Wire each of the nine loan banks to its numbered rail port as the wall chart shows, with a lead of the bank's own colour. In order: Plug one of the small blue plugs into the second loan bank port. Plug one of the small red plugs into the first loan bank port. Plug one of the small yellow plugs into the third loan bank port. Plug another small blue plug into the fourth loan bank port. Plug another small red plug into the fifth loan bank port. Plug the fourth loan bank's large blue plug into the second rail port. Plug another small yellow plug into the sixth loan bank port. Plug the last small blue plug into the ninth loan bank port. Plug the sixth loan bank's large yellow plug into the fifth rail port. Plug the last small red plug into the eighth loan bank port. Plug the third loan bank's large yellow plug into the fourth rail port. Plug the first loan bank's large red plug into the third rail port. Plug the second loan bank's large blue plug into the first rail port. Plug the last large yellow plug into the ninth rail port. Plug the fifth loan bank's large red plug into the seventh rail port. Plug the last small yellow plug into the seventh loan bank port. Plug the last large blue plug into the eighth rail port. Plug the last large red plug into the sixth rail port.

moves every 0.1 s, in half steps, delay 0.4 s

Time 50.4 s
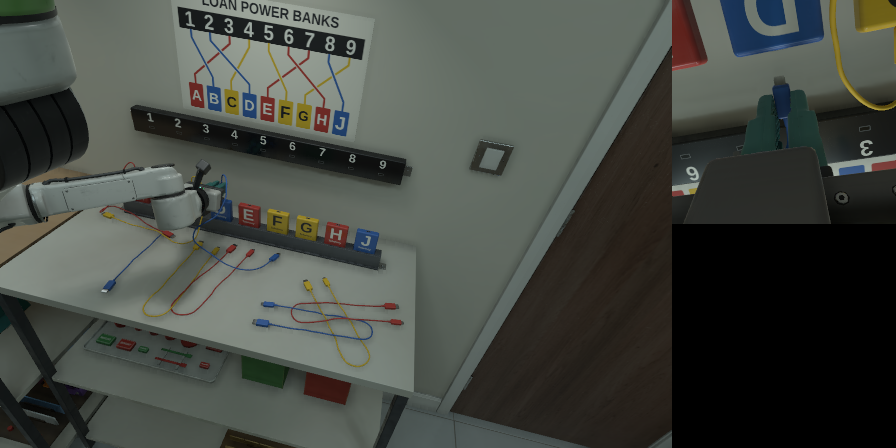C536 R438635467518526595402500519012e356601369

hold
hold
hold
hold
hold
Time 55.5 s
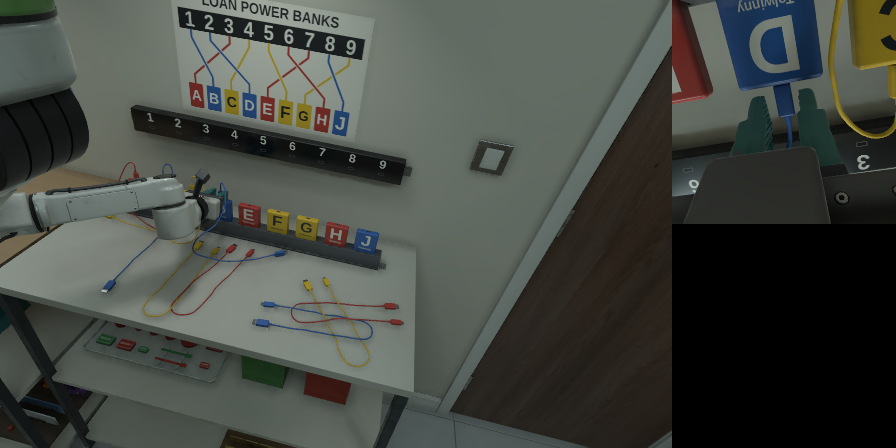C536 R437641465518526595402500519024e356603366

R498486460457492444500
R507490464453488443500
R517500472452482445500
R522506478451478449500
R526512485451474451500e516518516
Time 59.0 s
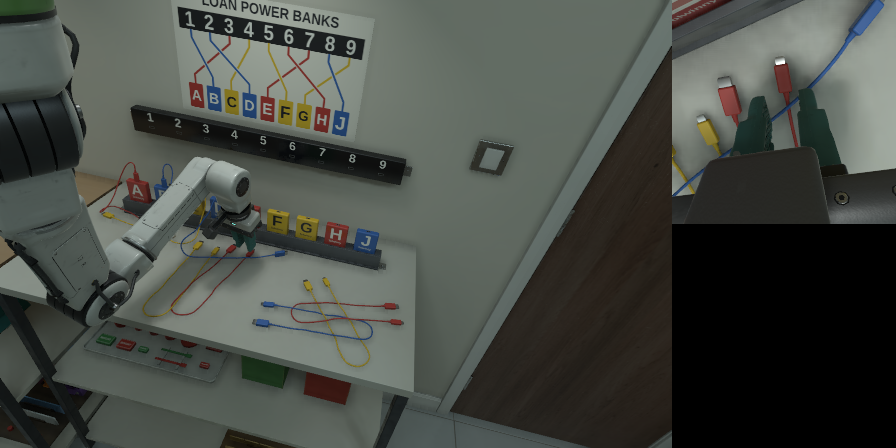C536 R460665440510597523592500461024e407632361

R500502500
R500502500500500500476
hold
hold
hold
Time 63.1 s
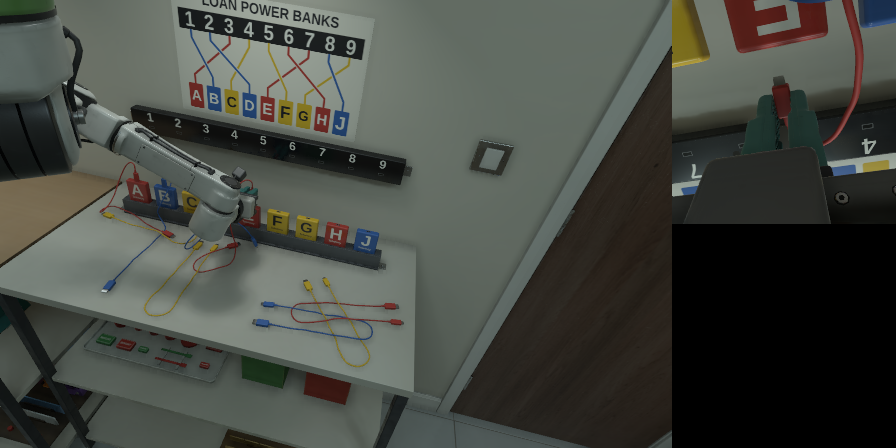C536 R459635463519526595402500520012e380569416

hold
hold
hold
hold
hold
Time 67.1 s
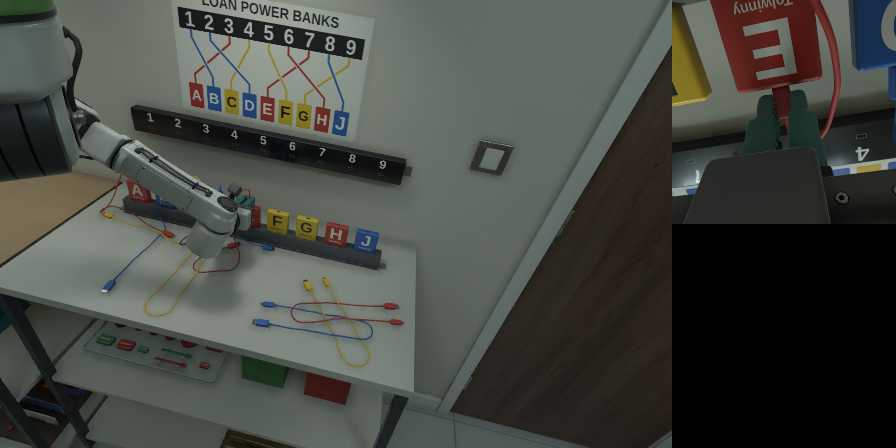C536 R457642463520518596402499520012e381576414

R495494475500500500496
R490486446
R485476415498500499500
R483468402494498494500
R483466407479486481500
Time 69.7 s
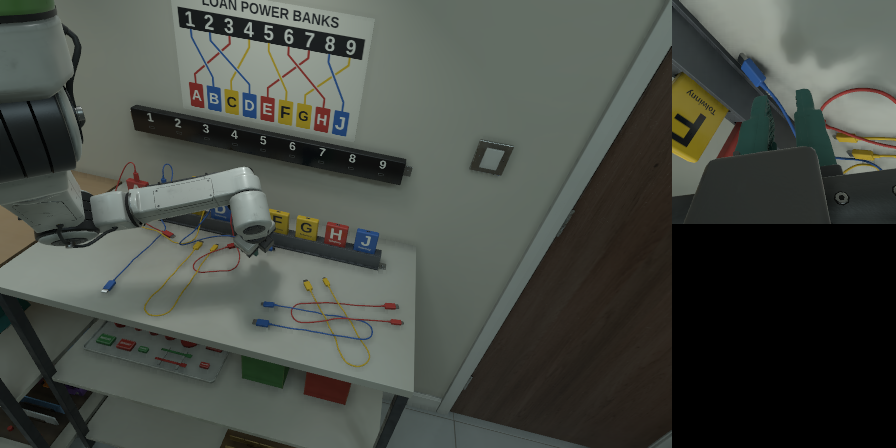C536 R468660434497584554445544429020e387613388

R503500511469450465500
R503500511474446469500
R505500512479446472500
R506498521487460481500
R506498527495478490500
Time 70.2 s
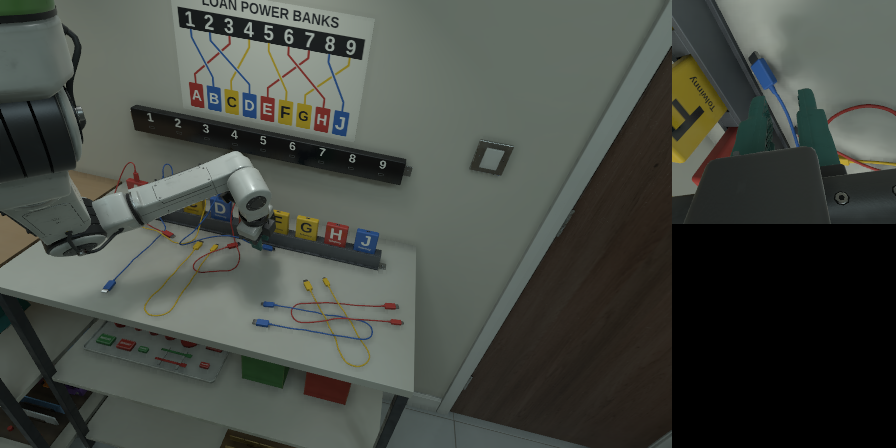C536 R469660440505593537471537412023e390617385

R504498520499490496500
R501500509
hold
hold
hold
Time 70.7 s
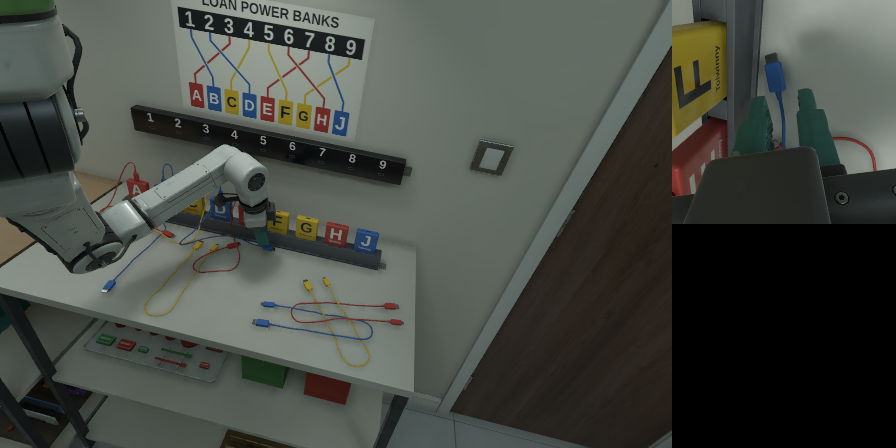C536 R470660445513596524514522404023e397621382

R503522505
R505544512501500498500
R507552513
R507546513501502498500
R506528506
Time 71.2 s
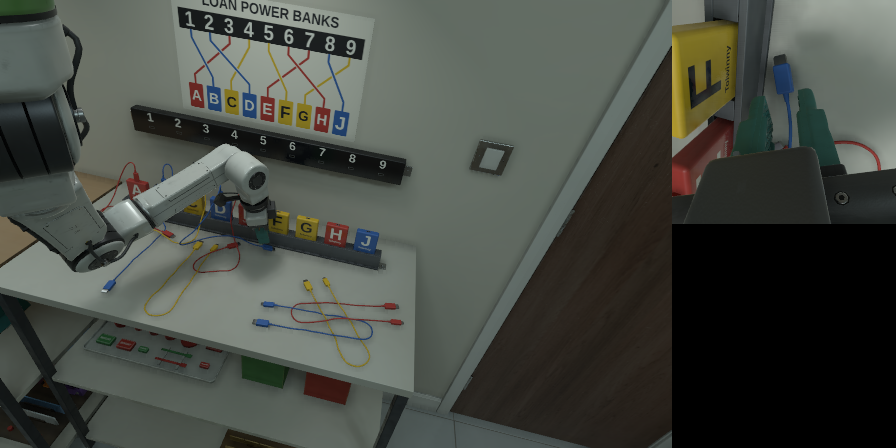C536 R471660446514596525515522404023e398621382

R501510503
hold
R500498500500500500477
hold
hold
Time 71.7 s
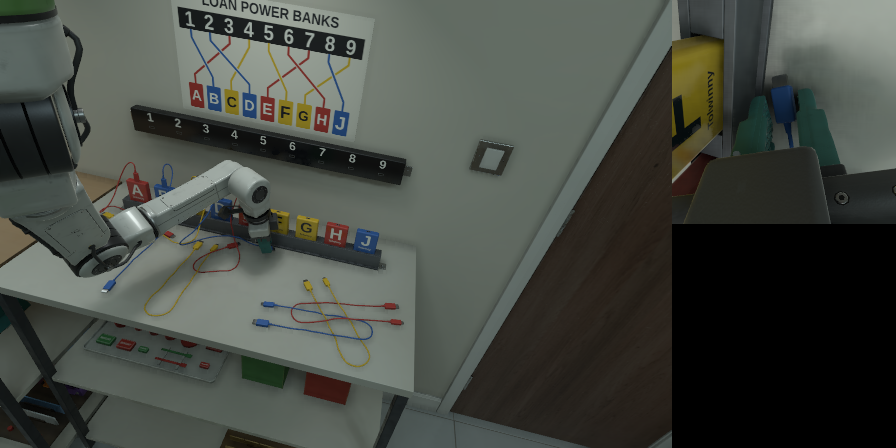C536 R472671449515596524515522404023e400622381

hold
hold
hold
hold
hold
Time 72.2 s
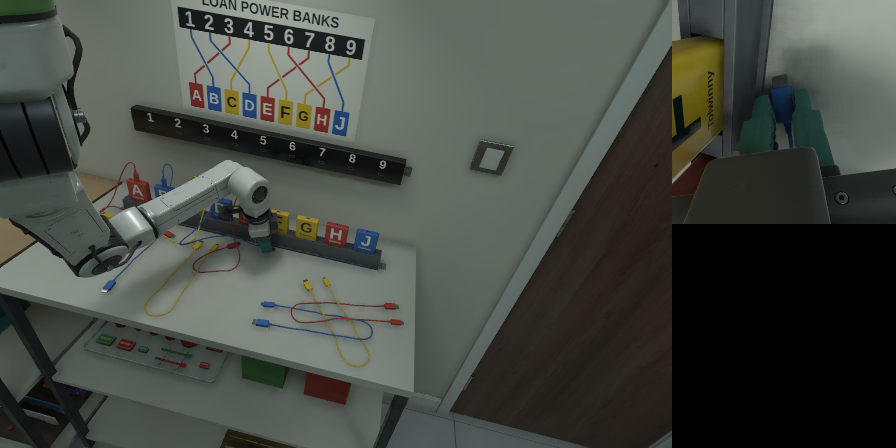C536 R472671449515596524515522404017e400622381

R496486478
R491468455502498501500
R489442442506492500500
R489418442511486499500
R481400460514480496500
R467396483516476497500
R442406505516474495500
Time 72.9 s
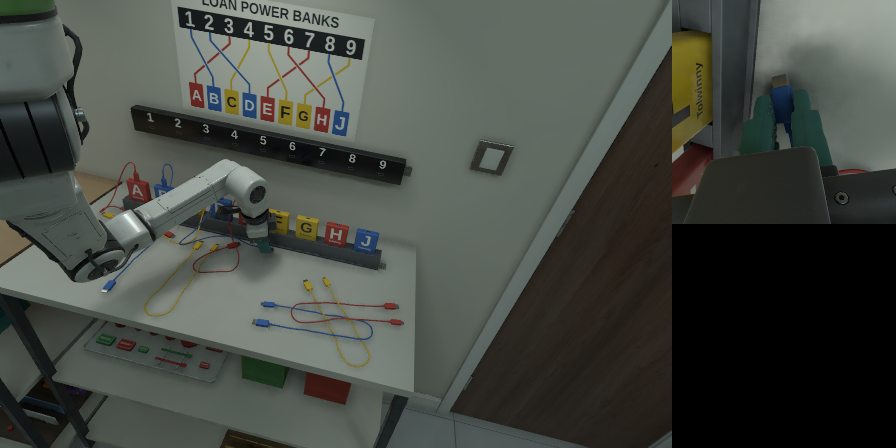C536 R471668445515596525515523404016e398624377

R421420517518472495500
R406436525517468493500
R403446528517468493500
R402452530515466492500
R402452530514466490500
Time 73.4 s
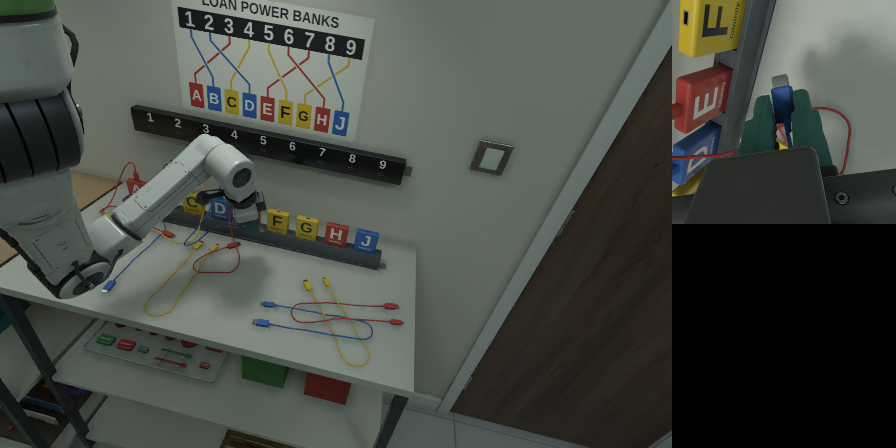C536 R463644437513591540533534412016e394626370

R402452530512464489500
R402452530510464488500
R405456535508464488500
R406458544506466487500
R409462555504466487500
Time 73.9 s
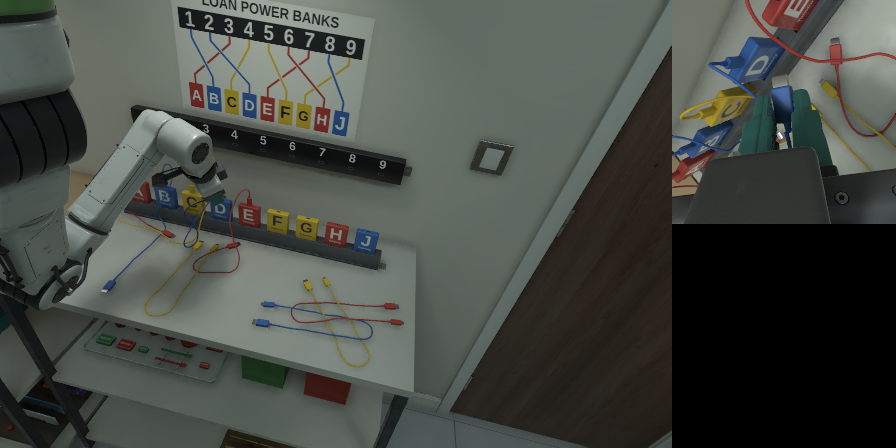C536 R438629445505583555560541431016e386626362

R414470567502468486500e466466542
R426480581502470486500e467462550
R437488593500472487500
R451494602500474487500
R465498604499478489500
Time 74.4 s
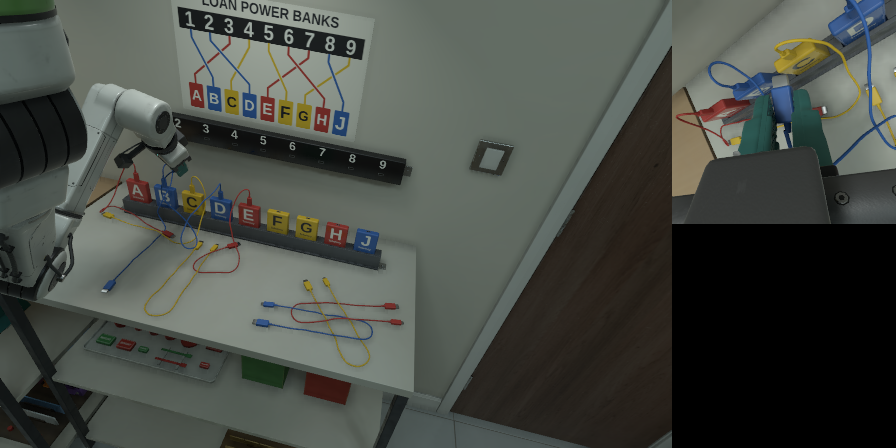C536 R413617456496580560583536457016e381622365

R484500591500488494500
R497500568501496498500
R503500537
hold
hold
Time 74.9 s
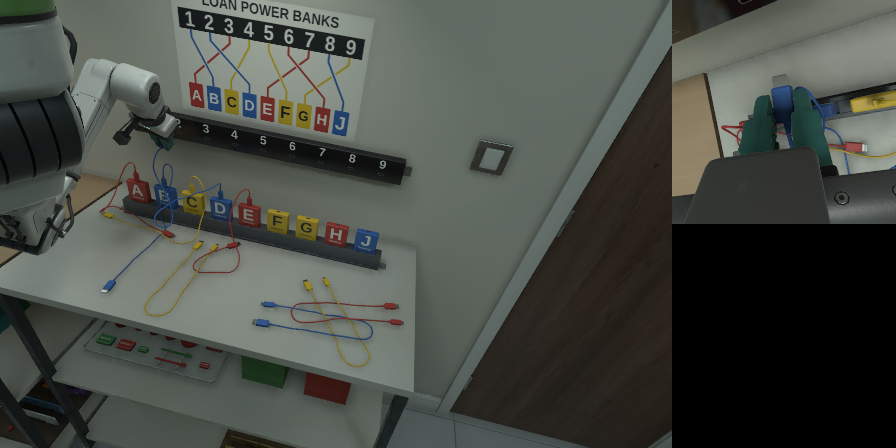C536 R398615481491582557595525479016e375610382

hold
R500500500
hold
R501500503
R503498509
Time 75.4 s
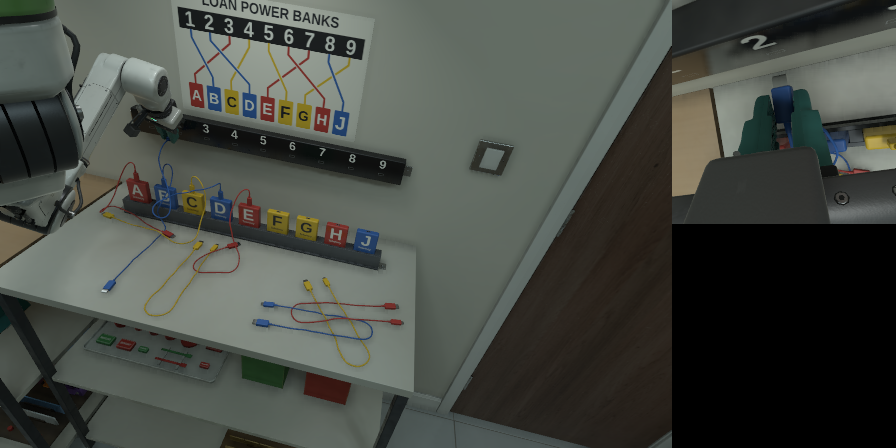C536 R398615491491581557595524481016e376606388

R505498518502498501500
R504498520
R503498516
R500498513
R503500511
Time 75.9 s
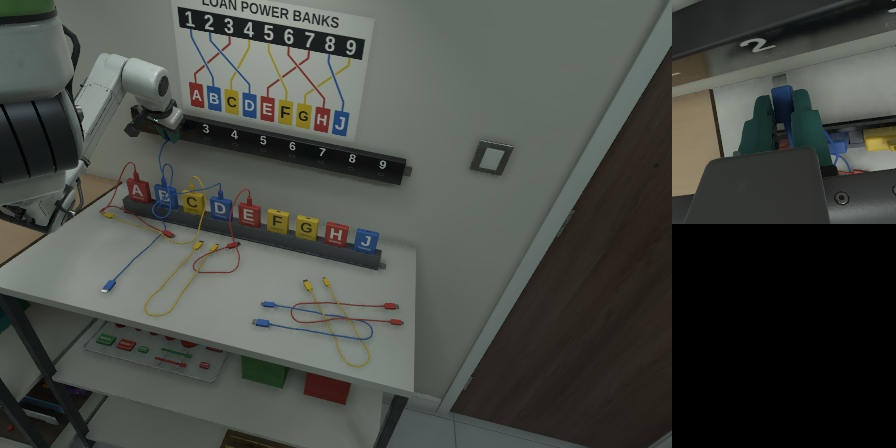C536 R398615492491581557595524481016e377606389

R503500516
R504500520
R505500523
R505500525
R505498525
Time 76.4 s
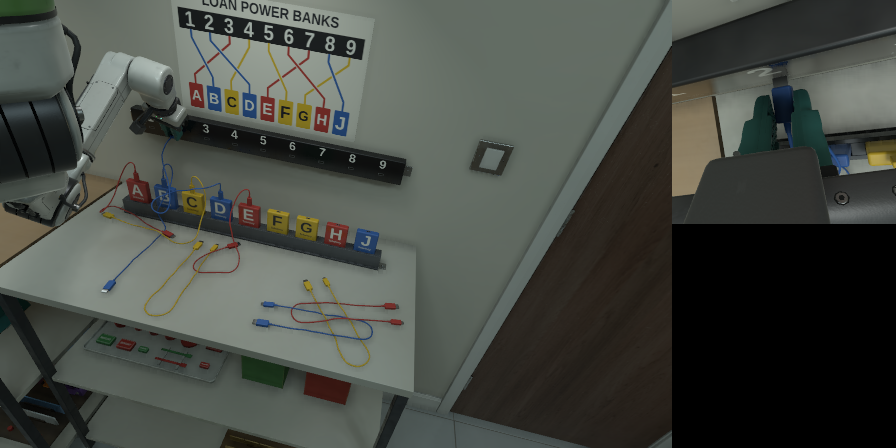C536 R399615496490581558595525482016e377604392

R505498523
Re497496501
hold
hold
hold
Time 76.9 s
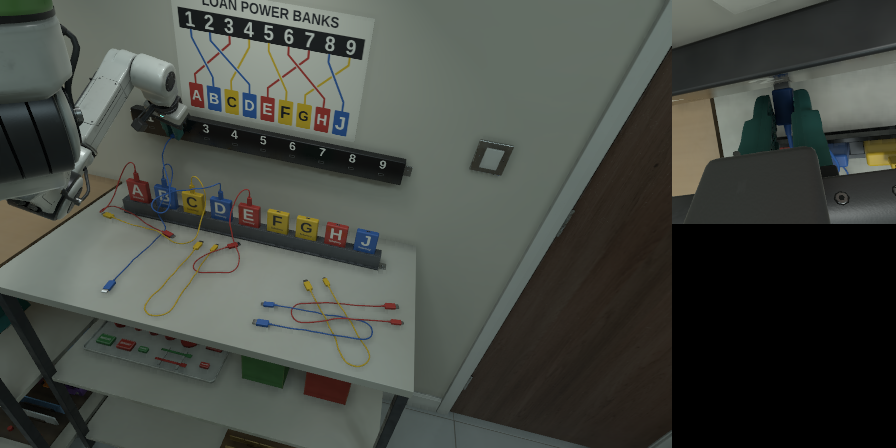C536 R399615497490583555595524482016e378602394

R505498525
R506498527508504501500
R506498527
hold
hold
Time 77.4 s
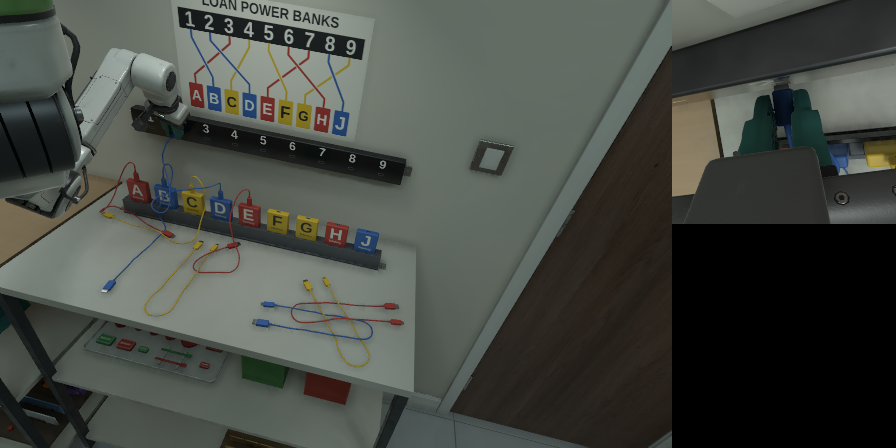C536 R399615497490583555595524482016e377601395

hold
hold
R503498509504502501500
R500498500500500500514
R501498498
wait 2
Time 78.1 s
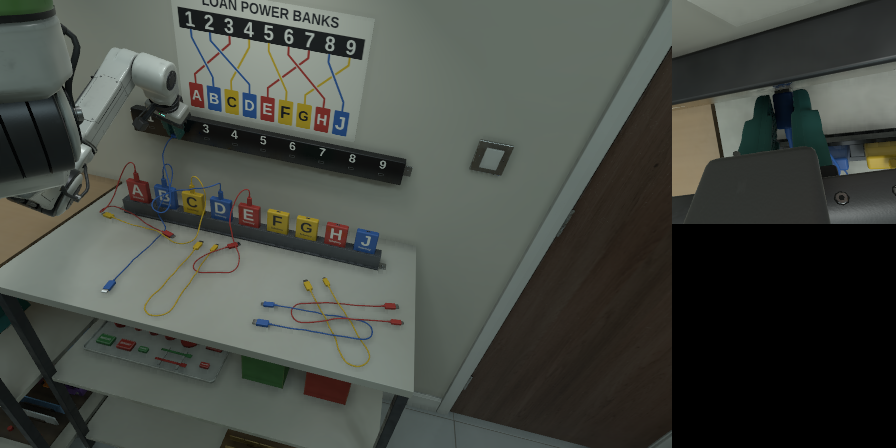C536 R399615498490583555595523481016e377601395

hold
hold
R499500497498500499500
R499500496492500493500
R500498494483498486500
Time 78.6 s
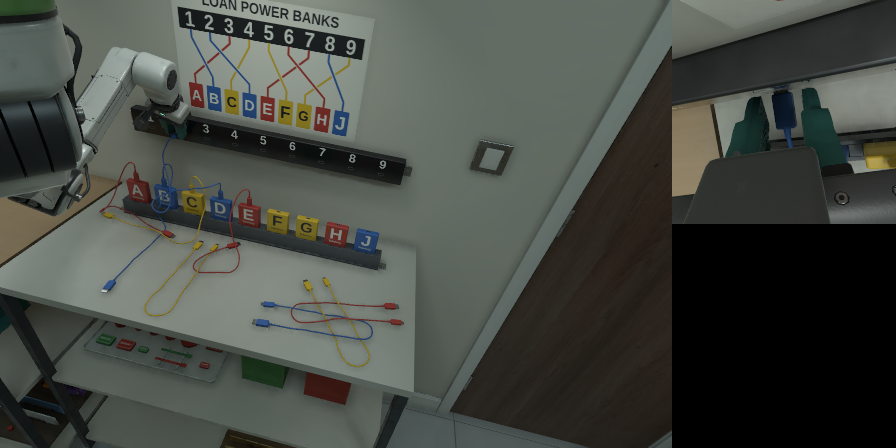C536 R399615498490583554595523481030e377601396

R500498494481498481500
R499500496479498481500
R501500498478498483500
R501498498480498483500
hold
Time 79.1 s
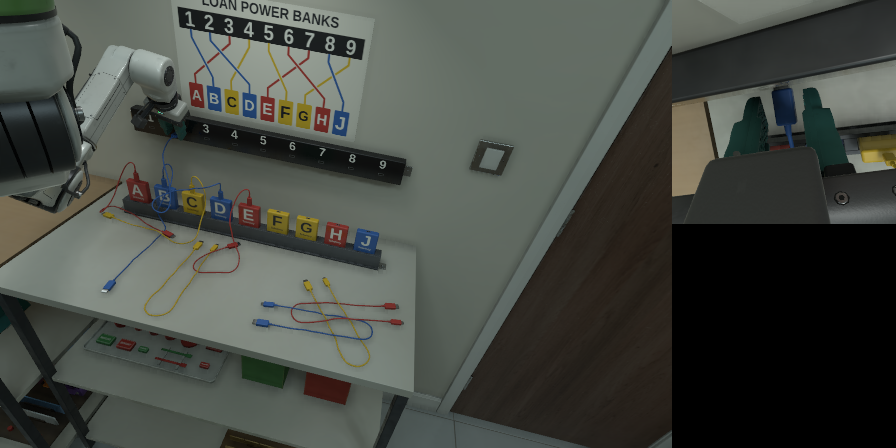C536 R399615497494587549596518480030e377599397

R500500500495500496500
hold
R500498500500500500470
hold
hold
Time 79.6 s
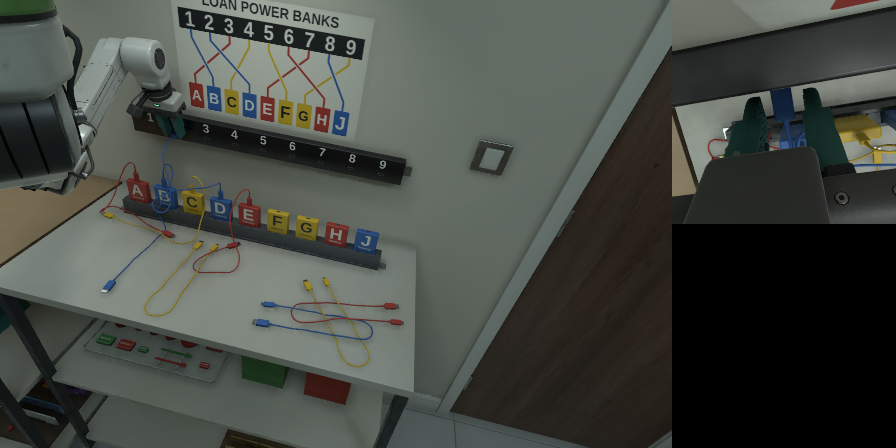C536 R399615496506594534598500481030e378593402

hold
hold
hold
hold
hold
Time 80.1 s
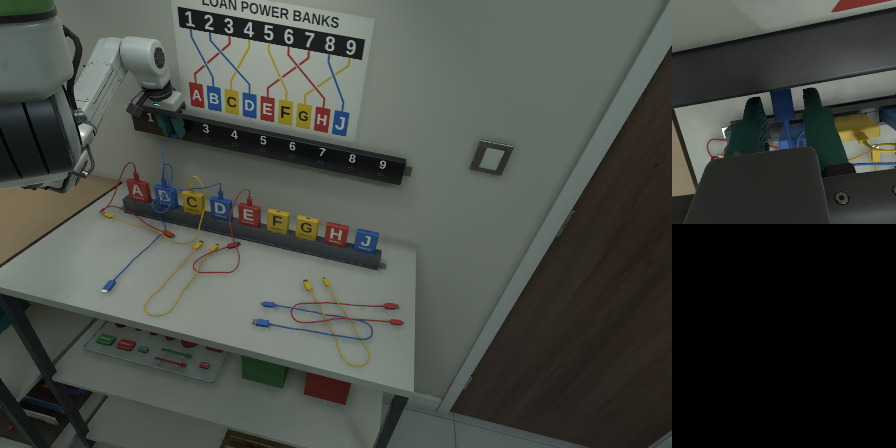C536 R399615496507594533598500480027e378593403

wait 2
R502500507
R502500513
R503500518
R504502522
R504502520
hold
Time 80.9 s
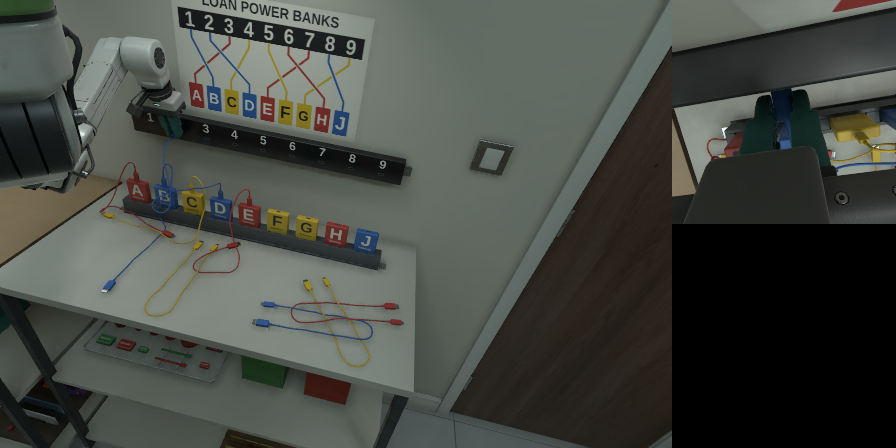C536 R399615496507594533598500481015e378592403

hold
hold
R503502511
R501502504508500501512
R501502503506500500500
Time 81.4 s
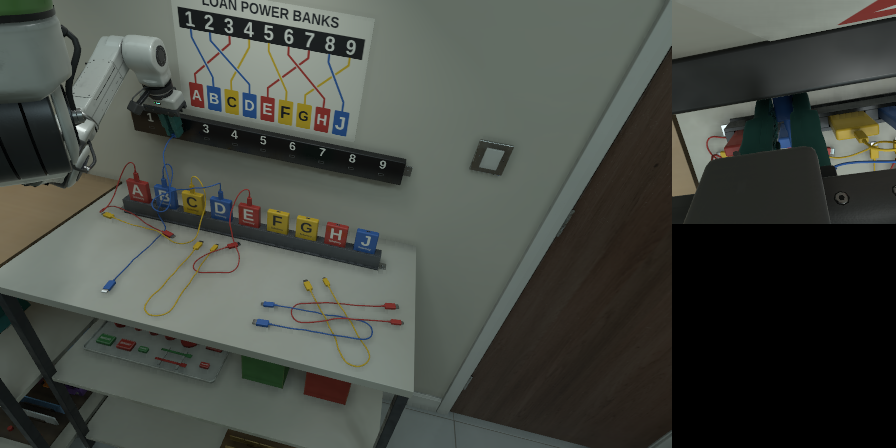C536 R399615497506595530598500481015e379591404

hold
hold
hold
R502500501
hold
hold
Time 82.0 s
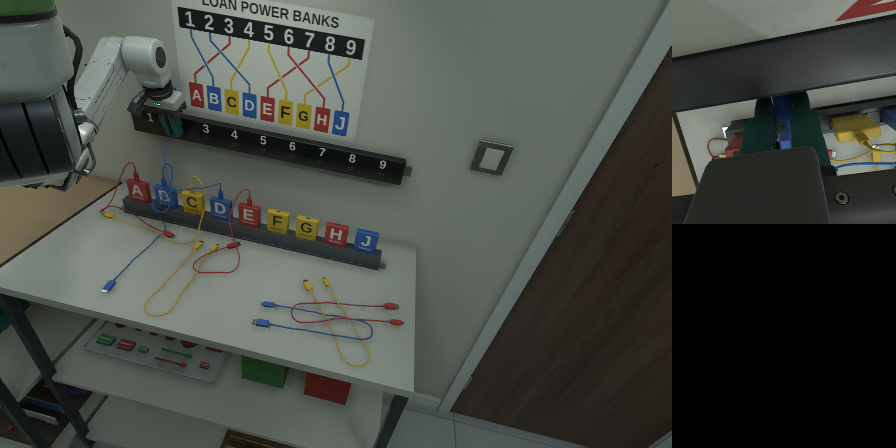C536 R399615497506594532598500481015e379592404

hold
hold
R497476489
R496456473500504500500
R490452444505520504500
R488464419508538507500
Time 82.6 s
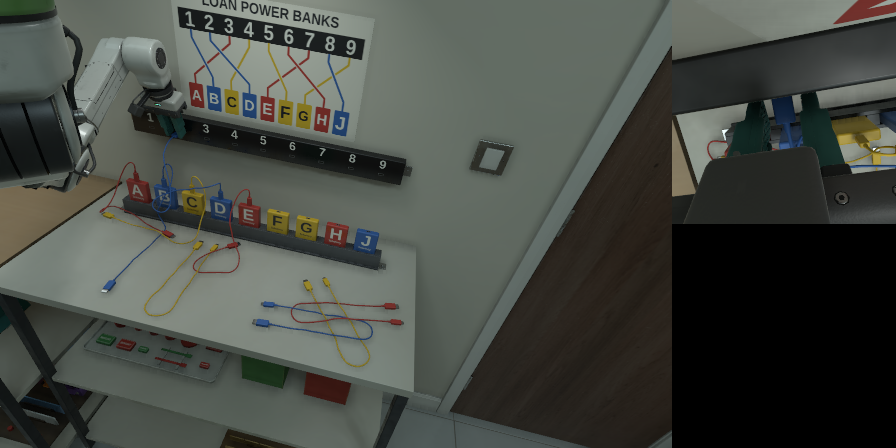C536 R399615497506594533598500481027e379592403

R486480405510552507500e453534431
R486496403510560509500e439524420
R487514408509562511500e433512414
R490528413508564513500e449518415
R492544424507566513500e474528425
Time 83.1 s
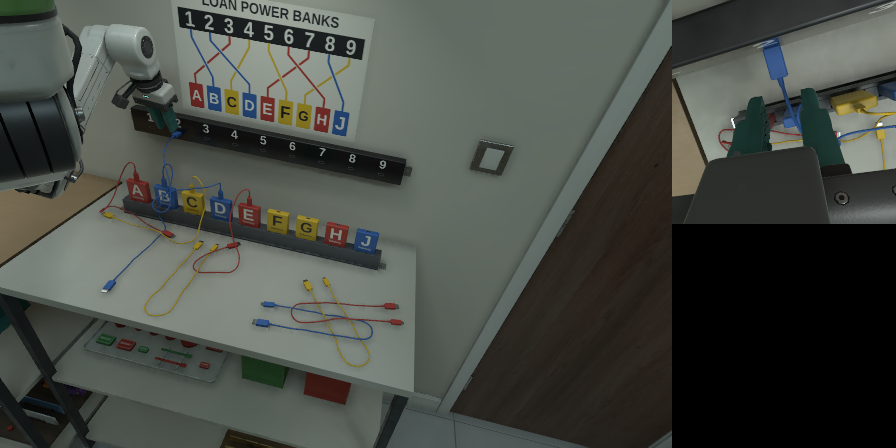C536 R397606487509593536594503467027e373595398

R495558436502566513500
R498572453500566513500
R500580468498568512500
R502586482496566511500
R504588489495566509500
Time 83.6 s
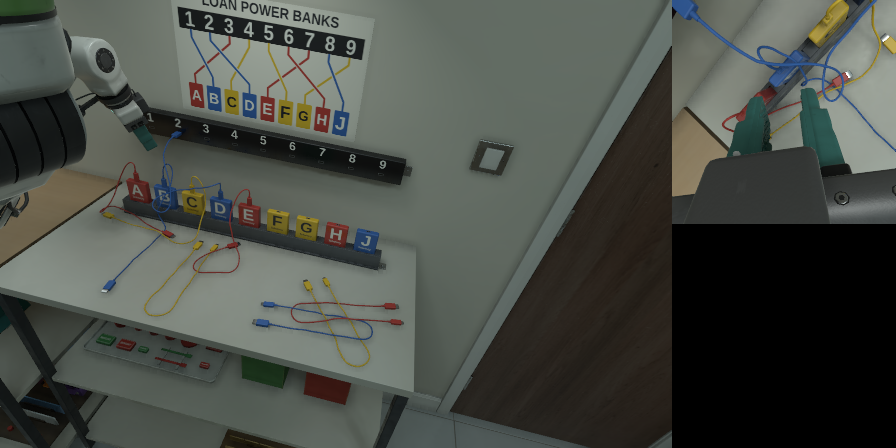C536 R394610464520591536562517423027e360601376

R504592493492564506500
R506594495490562505500
R508596496491558503500
R509596497492552499500
R511584499494532498500
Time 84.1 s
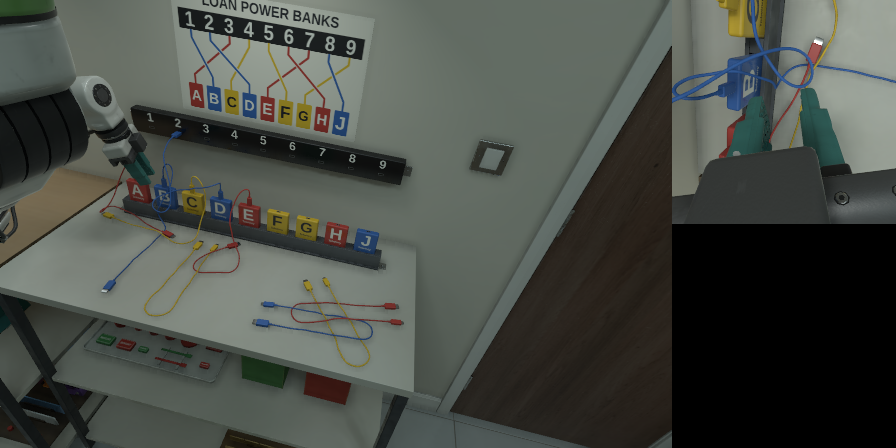C536 R394632456528594520505520402027e360606369

R511564499498512499500e513508506
R507536498
hold
hold
hold
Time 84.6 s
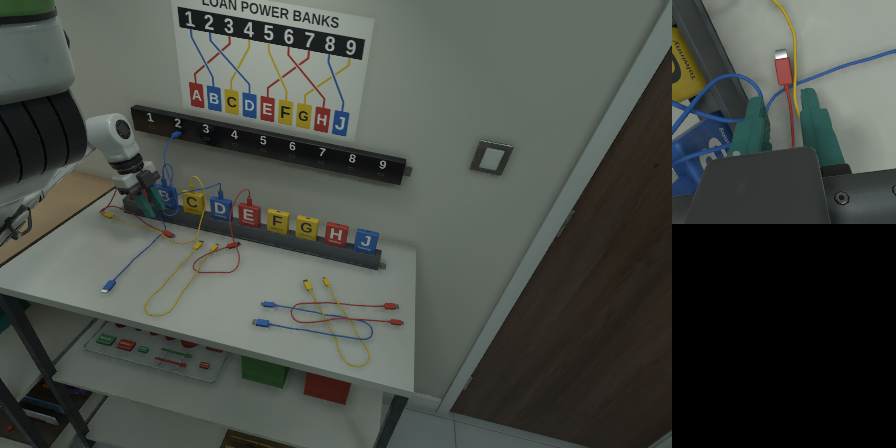C536 R396657455531595498459512409027e364606375

R525496493502500501497
R551494485503500505500
R567494479514502523500
R570494478529504541500
R570494478542508547500
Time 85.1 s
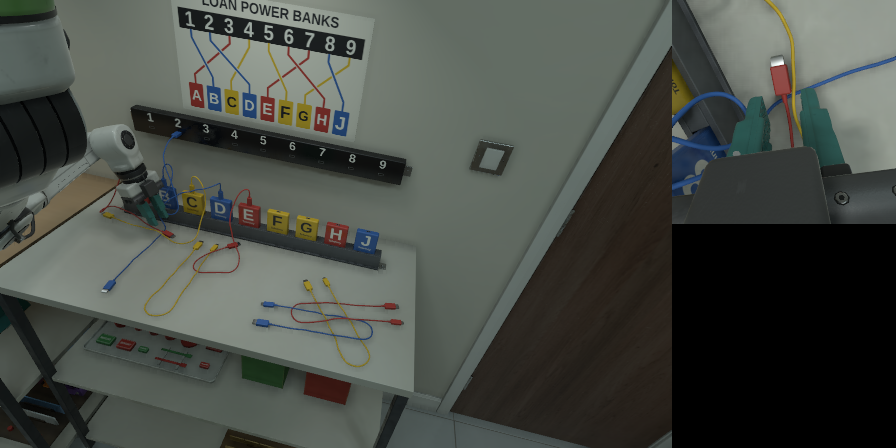C536 R397661455531595498459512410027e365607374

R567492481551512545500
R564492483554518540500
R562490482556522535500
R560492483558528529500
R558492483559536525500
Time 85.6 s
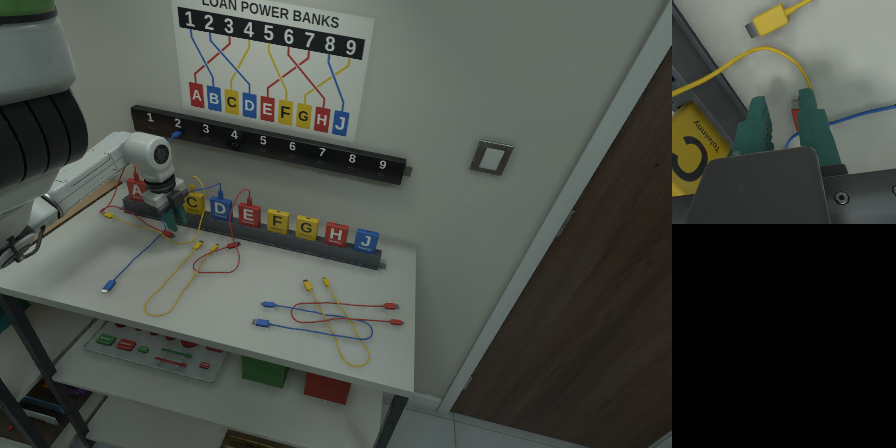C536 R413660450508598517452519414024e368613368

R555494484557542520500
R554494483554546515500
R554494483551552510500
R554494483546556506500
R551494485542560505500e464468487
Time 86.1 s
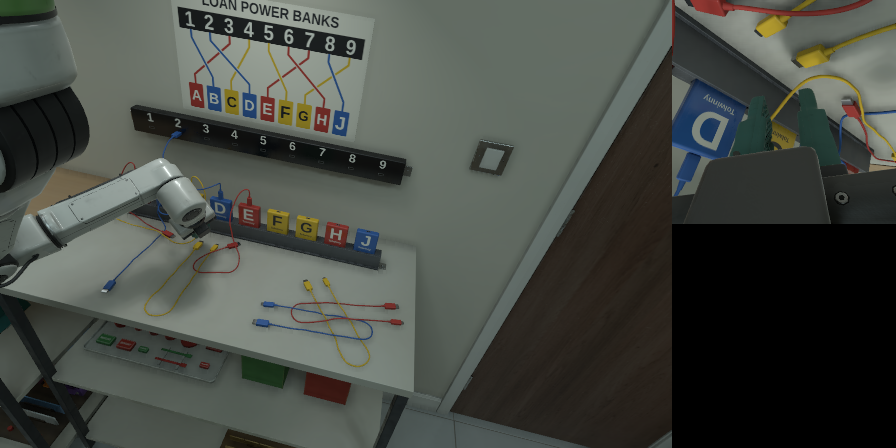C536 R429658445492575565427540444024e366615357

R551494485538564506500e469470490
R551494485534566505500
R550494487530568505500
R550496487525570508500
R548496488522570509500
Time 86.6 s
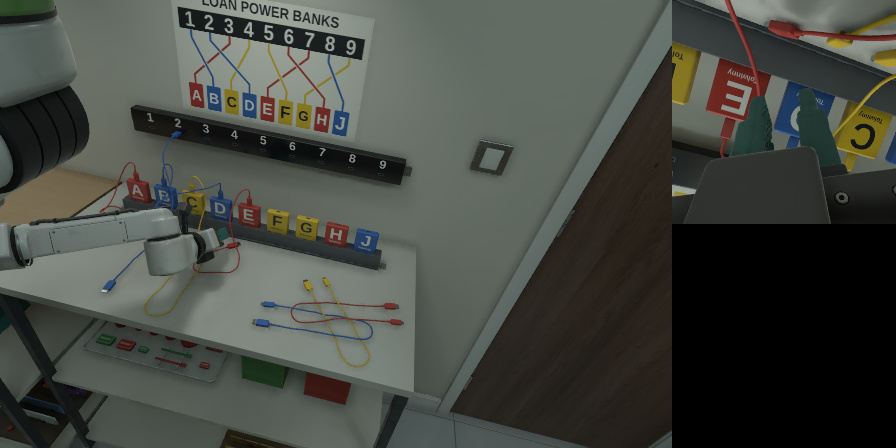C536 R444657440525539589412547505024e356607353

R548496486517570512500
R548494486514570515500
R550494487513572519500
R550494487512570523500
R551494485511568526500
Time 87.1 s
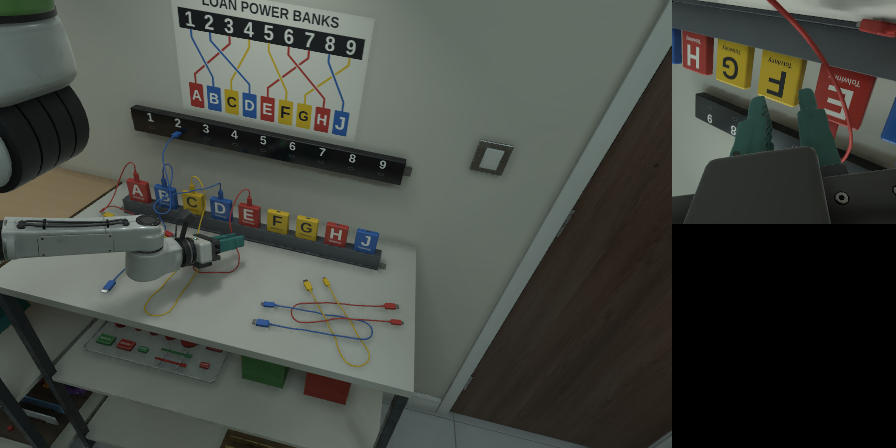C536 R457655436574521564433533566024e352603354

R551494485509568530500
R551494485511566533500
R551492485514562536500
R554492483515558538500
R554494483516556543500
